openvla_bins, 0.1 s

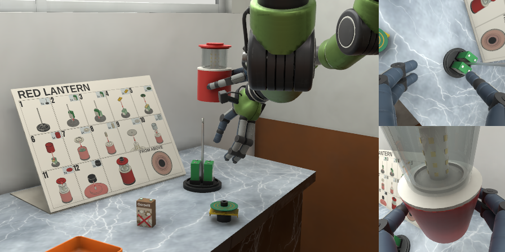R 77 -120 1493, -92 25 30, 25 -20 95, 89, tips 0 -53 146, 12 53 146, -12 53 146. L 86 48 1265, -43 86 27, -31 -43 85, 77, tips 0 48 146, 12 -47 147, -12 -47 147. Base. Camera 1095, 0 -98 -21

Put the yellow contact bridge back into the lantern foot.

128 128 128 128 128 128 149 128 128 128 128 128 128 128 128 128 128 133 112 142 107 101 157 128 128 128 128 128 128 128 128 128 128 128 128
